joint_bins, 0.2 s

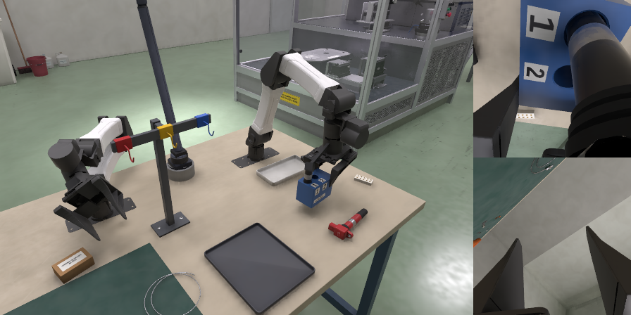R joints -35 -83 169 23 54 18, 270 -309 963, 97 5 -25, 7 88 47, 75. L joints -1 17 91 74 100 96, 403 291 940, -4 17 -99, -99 -11 2, 60. Camera 920 -380 1493, -71 49 -51, 57 82 -1

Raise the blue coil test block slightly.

128 128 128 128 128 128 255 128 127 145 113 130 140 169
